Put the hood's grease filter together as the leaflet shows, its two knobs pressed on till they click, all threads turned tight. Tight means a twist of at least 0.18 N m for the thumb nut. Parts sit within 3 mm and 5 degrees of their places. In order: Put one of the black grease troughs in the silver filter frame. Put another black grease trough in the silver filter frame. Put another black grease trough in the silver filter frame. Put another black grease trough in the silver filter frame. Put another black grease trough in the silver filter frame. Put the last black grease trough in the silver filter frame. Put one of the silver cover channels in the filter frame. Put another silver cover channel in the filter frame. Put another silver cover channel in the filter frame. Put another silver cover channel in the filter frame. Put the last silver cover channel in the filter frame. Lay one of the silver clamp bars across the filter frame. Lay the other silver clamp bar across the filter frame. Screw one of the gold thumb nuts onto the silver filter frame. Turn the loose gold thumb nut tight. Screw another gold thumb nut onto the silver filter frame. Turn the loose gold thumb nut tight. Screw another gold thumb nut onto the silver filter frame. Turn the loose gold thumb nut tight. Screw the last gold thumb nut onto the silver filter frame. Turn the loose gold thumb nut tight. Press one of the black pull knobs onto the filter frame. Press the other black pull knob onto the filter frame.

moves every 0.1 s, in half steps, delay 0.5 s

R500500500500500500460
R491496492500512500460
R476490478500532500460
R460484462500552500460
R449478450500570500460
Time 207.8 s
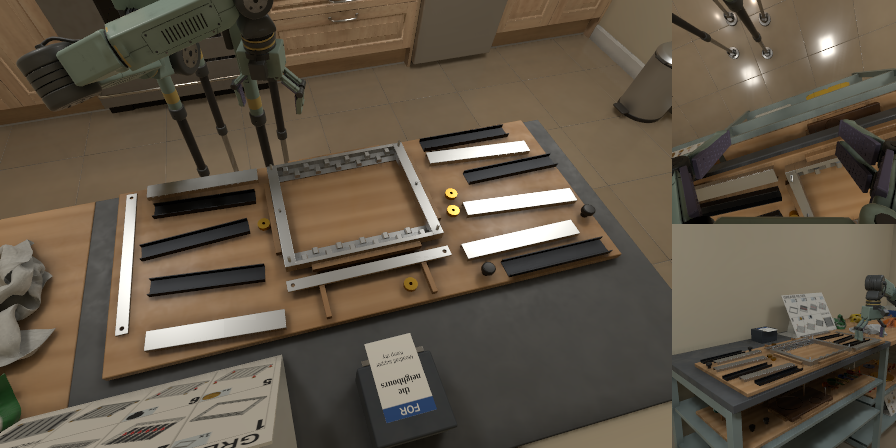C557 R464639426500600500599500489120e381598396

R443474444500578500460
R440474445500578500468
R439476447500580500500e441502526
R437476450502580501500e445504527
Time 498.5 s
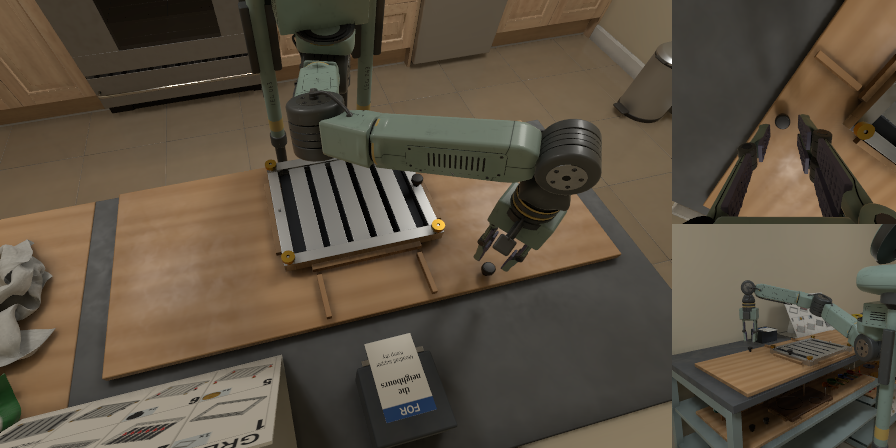C557 R572644333500600500425500566035e494605372

R500542500500500498500
R498524500
R500508500
hold
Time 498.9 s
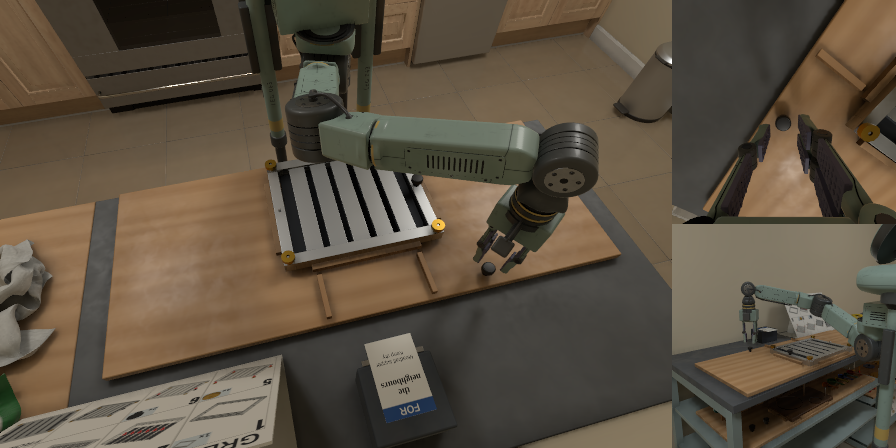C557 R572649333500600500425500566035e493607371

R502500500500500500479
R500500500
hold
hold
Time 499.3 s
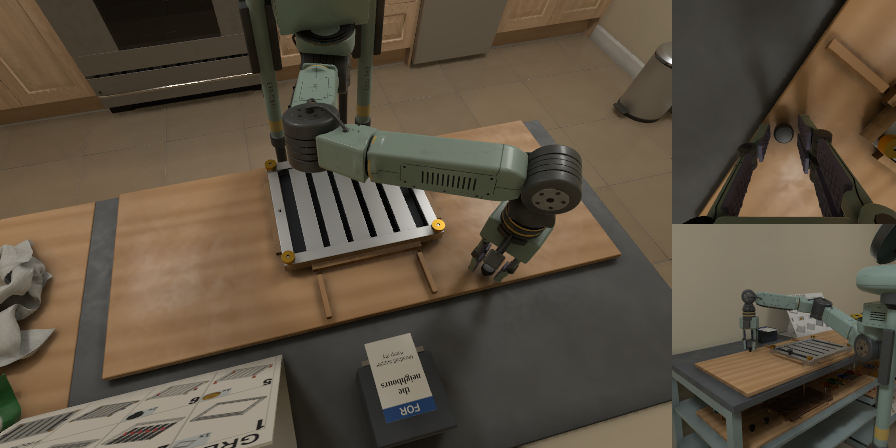C557 R573654333500600500425500566035e492610371

hold
hold
hold
hold
hold
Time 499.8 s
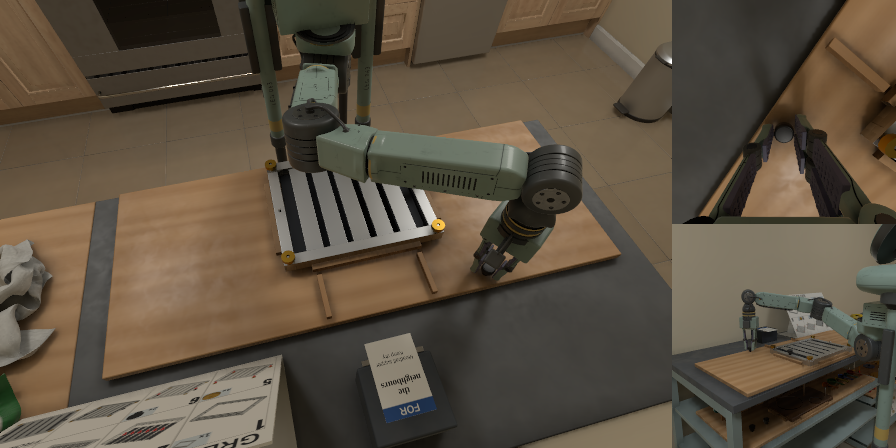C557 R573654333500600500425500566024e492610371

hold
R500474500
R496448501
R471436510
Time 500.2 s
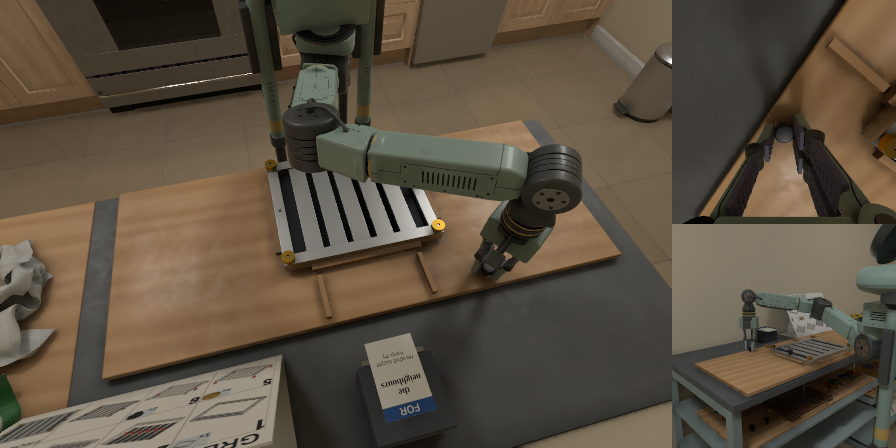C557 R573654333500600500425500566023e492610371

R443444518
R419466526
R405490531e405500514
R400500530e402510518
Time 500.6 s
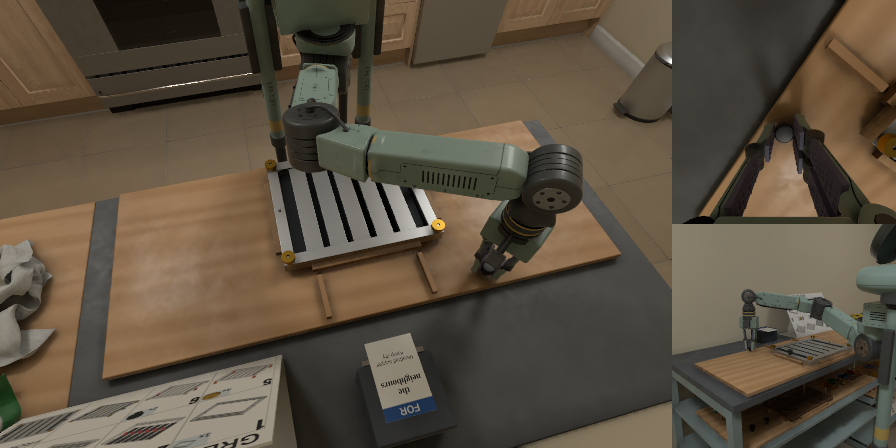C557 R572651333500600500425500566023e492607371

R397502531
R397502533
R399500534
R399500532
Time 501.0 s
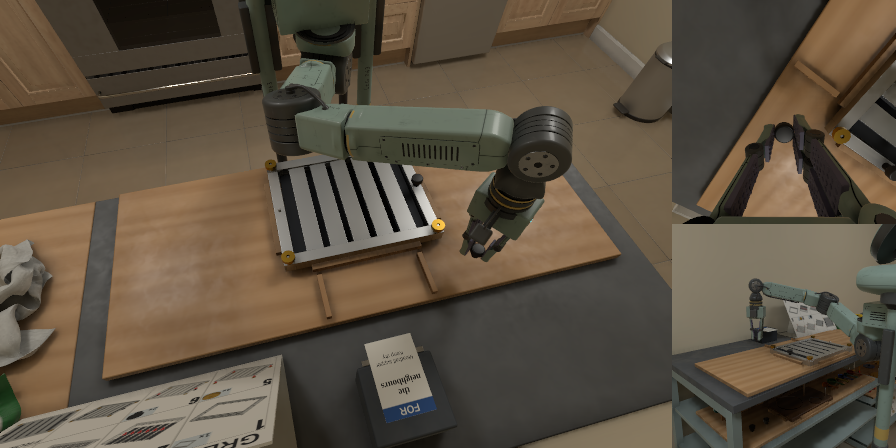C557 R562641337501600499425501566023e482603374

R399502532
R399502532
R397500531e419492571
R399500532e424490576
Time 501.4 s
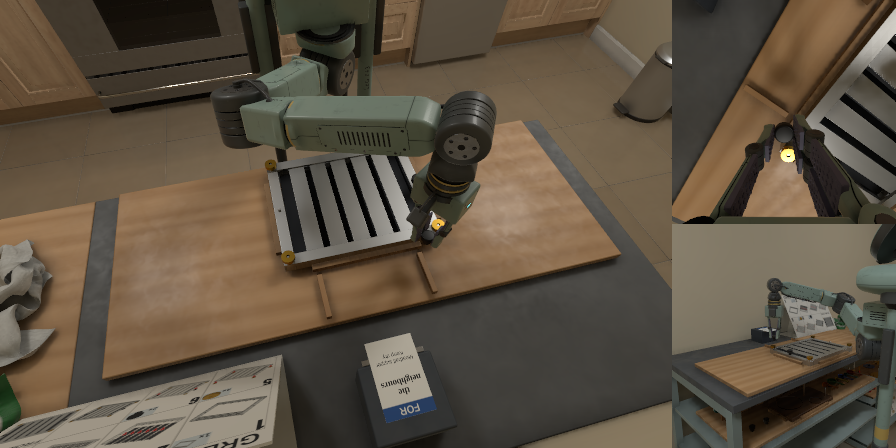C557 R540641344501600499425501566023e460604380

R401500532e431502573
R399502532e436500580
R399502532e442490590
R399500532
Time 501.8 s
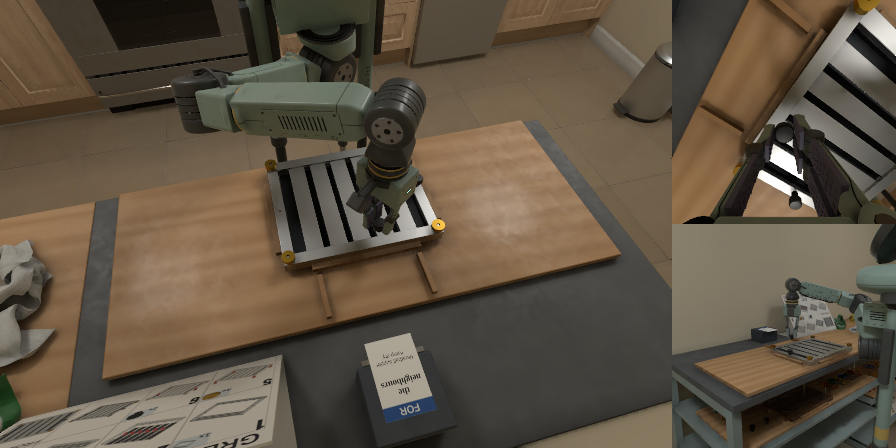C557 R516641351501600499425501566023e437606395

R403502532e455502586
R415512527e466492585
R432520522
R463518512
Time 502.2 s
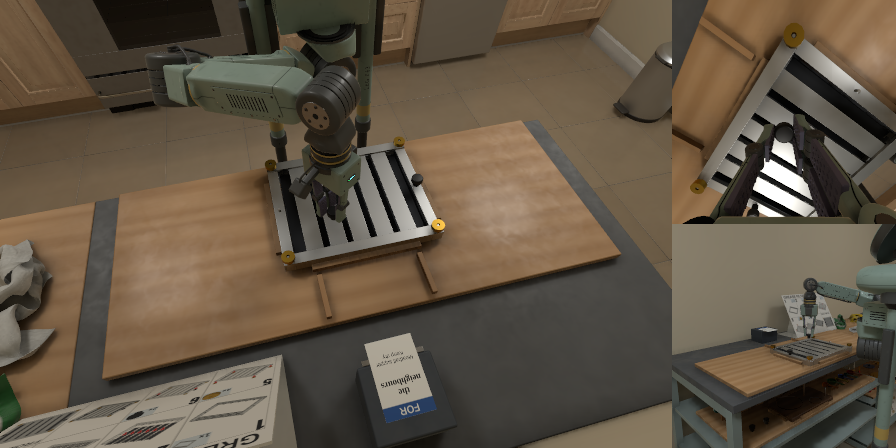C557 R497642357501600500425501566023e425605408

R485512503
hold
hold
hold
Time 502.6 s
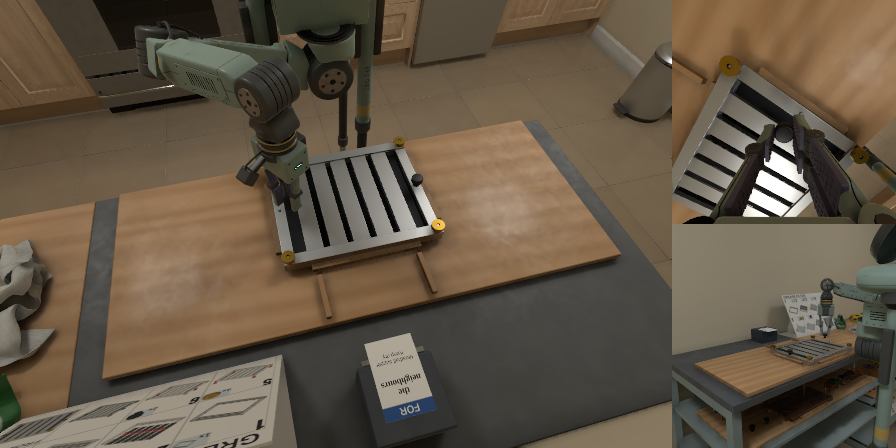C557 R475643365501600500425501566023e414605430

R502506500
R502512500500496500500
R502514500500484500500
R500510498500470500500
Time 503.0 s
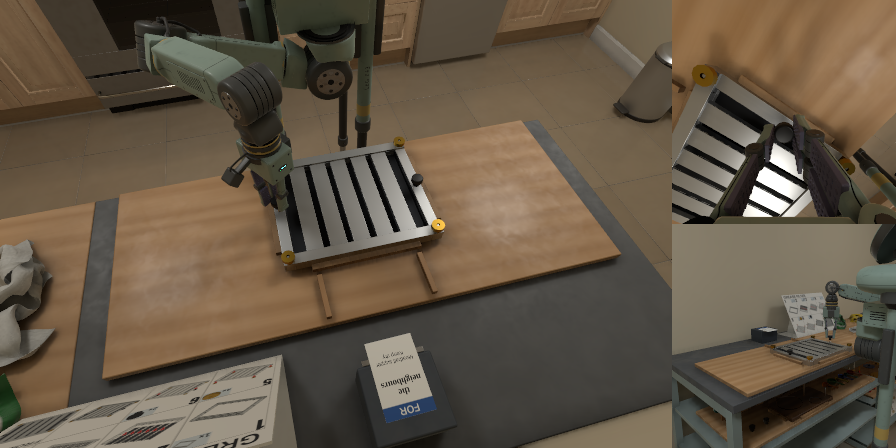C557 R471645366500600500425500566023e413606431

R500506500500464500500e500500500
R500504500500464500500e502484509
R500504500498462500500
R500502500498464500500
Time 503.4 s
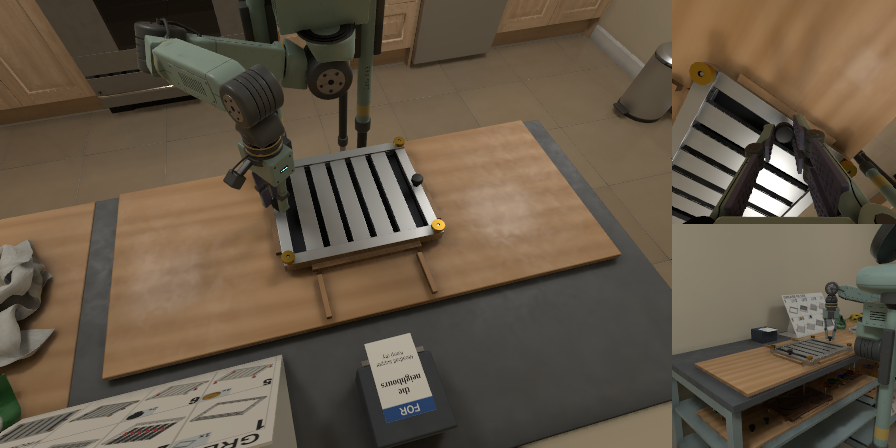C557 R472647366500600500423500564023e413607431

R500500500500478500500
hold
hold
hold
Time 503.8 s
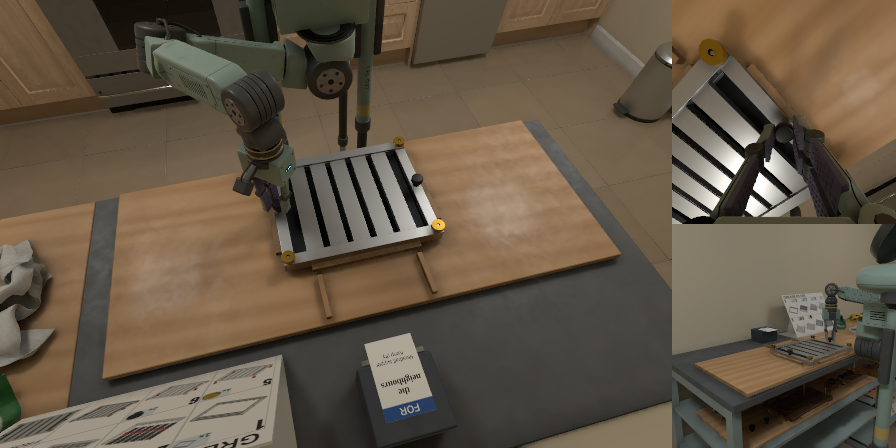C557 R472648366500600500409500542023e413607431

R500502500
R500506500
R500508500
R500510500
R500510500
R500514500
